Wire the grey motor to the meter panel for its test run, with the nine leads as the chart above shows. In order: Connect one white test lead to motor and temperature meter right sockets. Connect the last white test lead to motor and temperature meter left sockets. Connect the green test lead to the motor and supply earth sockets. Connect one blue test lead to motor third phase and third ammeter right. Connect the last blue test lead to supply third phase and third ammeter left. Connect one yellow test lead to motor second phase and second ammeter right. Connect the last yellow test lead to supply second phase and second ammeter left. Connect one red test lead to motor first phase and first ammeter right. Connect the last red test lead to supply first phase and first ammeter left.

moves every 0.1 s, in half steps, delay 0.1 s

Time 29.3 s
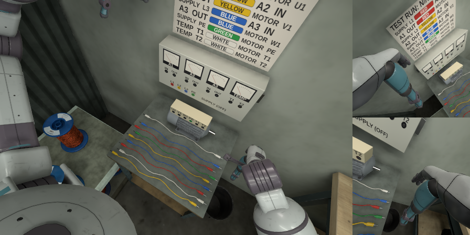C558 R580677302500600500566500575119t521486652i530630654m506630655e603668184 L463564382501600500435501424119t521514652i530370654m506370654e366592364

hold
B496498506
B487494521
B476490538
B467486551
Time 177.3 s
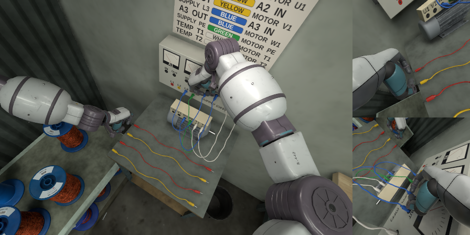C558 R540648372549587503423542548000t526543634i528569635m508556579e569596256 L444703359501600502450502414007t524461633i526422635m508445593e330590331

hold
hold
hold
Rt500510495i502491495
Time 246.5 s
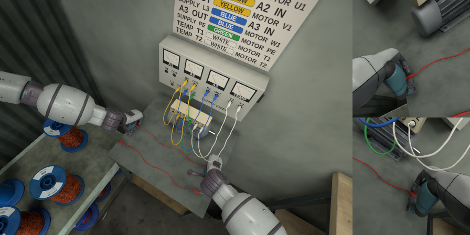C558 R555723309501600500549499587007t524538633i527577635m508554593e595628191 L456722369500600501450501414007t524461633i526422634m509446593e346605338

Ri499501501 Li500500502
Rt501501500i500499501 Lt501499500
Rt500505500i500496501 Lt500495500i500504501
R502504499 L498504501498500501500i500504501
R503504498t500504500i501496500 Lt500496500i500505500
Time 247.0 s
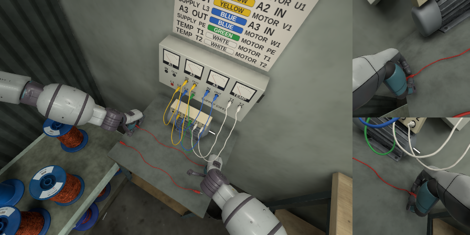C558 R555723309501600501549499587003t524541633i527575635m508554593e595628191 L456722369501600501450501414003t524458633i527425635m509446593e346605338

Rt500503500i500496501 Lt500497500i500504501
R502504499t500503500i500496501 Lt500502500i500500501
Rt500499499i499500500 Lt500500499i500501500m500500499
Rt501501498i501499499m500500498 Lt501497497i501502498m500500496
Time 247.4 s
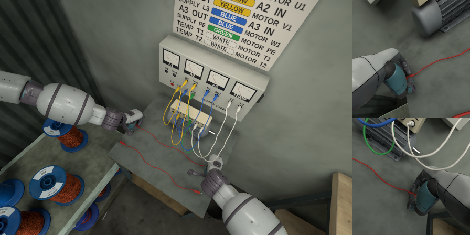C558 R556723309501600501549499587000t524544634i527571635m508554593e595628190 L456722369500600501450501414000t524457634i527428635m509446593e346605338

Rt501504497i501497498m500499496 Lt501495497i501504498
Lm500500496
Rt500505499i500496499m501500496 Lt500496499i500504499m500500496
Rm501500496 L499500498m500500496
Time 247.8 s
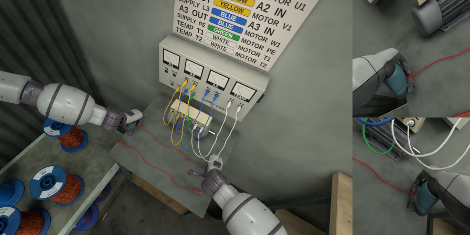C558 R556723309501600501549499587000t524544632i528571634m508554589e595628190 L456722369500600501450501414000t524456632i528429634m509446588e346605338

R499500498m500500496 L499498498m500500496
R500492500i501496499m500500496 L500490500t501496499i501504499m500500496
R500486500i501495498m500500496 L503480501m500500496
R498476501t501505498m500500496 L504472500t501495498m500500496
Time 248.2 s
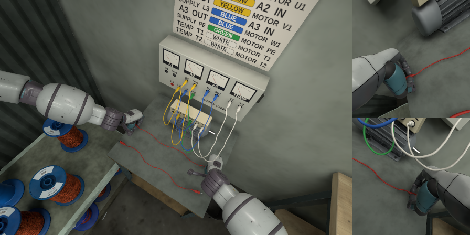C558 R556722309501600500549499587000t524545633i527571635m509554583e595628190 L456721369500600501450501414000t524456633i527429635m509445582e345605338

R496472500 L505472497
R495474503m500501498e505484504 L502478496i500505498m500499498
R495482503 L502486499e501488502
R498490504 Le505494501
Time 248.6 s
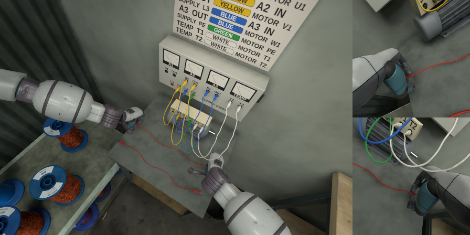C558 R555717309501600501549499587000t524545633i527570635m509555580e596626190 L457715368500600501450501414000t524456633i527430635m509445579e344602338

hold
hold
hold
hold
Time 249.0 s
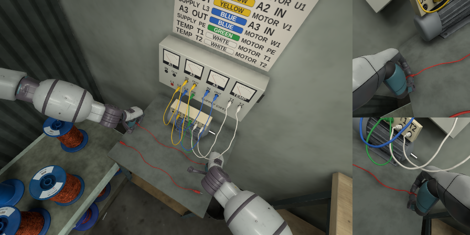C558 R554716309501600500549499587000t524545633i527570635m509555580e596625191 L457715369500600501450501414000t524456633i527430635m509444579e344601338

hold
R499496498500498500500 L502496496501504497500
R501492497497492499500 L505492493502508496500
R501486497496486498500 L506486487503512494500
R500482496494480497500 L509482483504520491500
R500476491491472496500 L511476480505526488500
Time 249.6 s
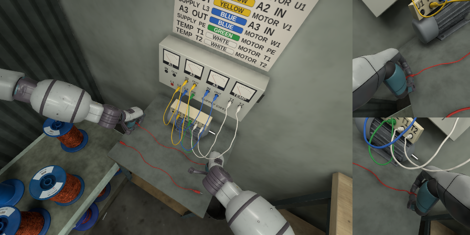C558 R555714309502600499544500590000t524545633i527570635m509555580e596623190 L458713367503600502445503416000t524456633i527430635m509444579e342601337

R500470491490468494500 L514470476504530486500e470488487
R500466493490466494500 L515468473505534485500e471488486
R500466491490464494500 L517466474507534484500e469490486
R499466489490464494500 L515466470504534484500
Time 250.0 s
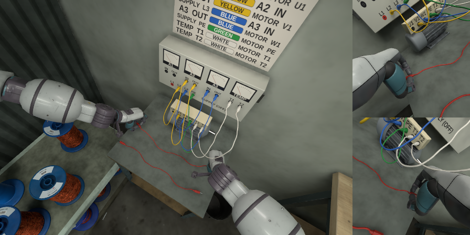C558 R555708307507599493523505597000t524545633i527570635m509555580e598616189 L462707362512599505429512431000t524456633i527430635m509444579e336599334

R494466485490464494500 L511468466504534484500
R485462474490464494500 L502468460505534485500
R474458462490466494500e505460488 L495468447505534485500
R462454450488466495500 L487466434504534484500
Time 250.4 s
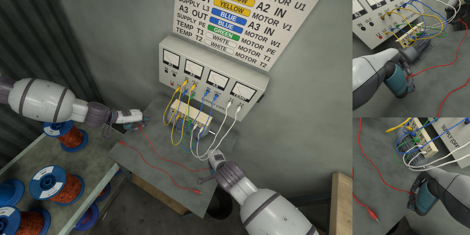C558 R553700303515598489496512599000t524545633i527570635m509555580e599609187 L465700355524597505415524452000t524456633i527430635m509444579e329598331

R452450444488466495500 L480468429504532484500
R446444450488466495500 L479474436504532484500
R445436464488466495500 L483478450504534484500
R445426485487466494500e501454527 L492484474504534486500
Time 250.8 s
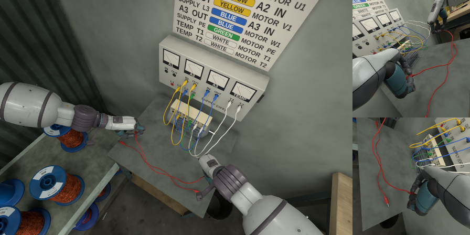C558 R544689292523597487471519594000t524545633i527570635m509555580e600602183 L462693340536593503410535475000t524456633i527430635m509444579e319598324

R447418505487468494500 L501490495504532486500
R450412522488468495500 L509494511504532486500
R449412531488468495500 L510498517504532486500
R449414540490470494500e484448581 L513494523505530488500
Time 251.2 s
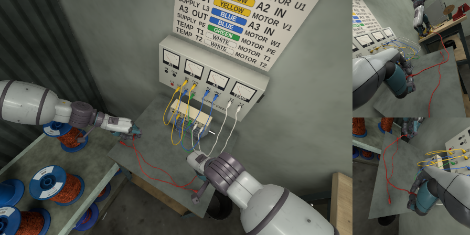C558 R533672292531594487450528582000t524545633i527570635m509555580e600592191 L462690337545589498411545499000t524456633i527430635m509444579e318596324

R450424549491474496500e477450589 L516496523503526489500
R448436562491478496500e472460596 L519498529502520492500
R449450573494484497500e465468600 L522500531503516494500
R450458586496486498500e459470602 L526496534503514494500
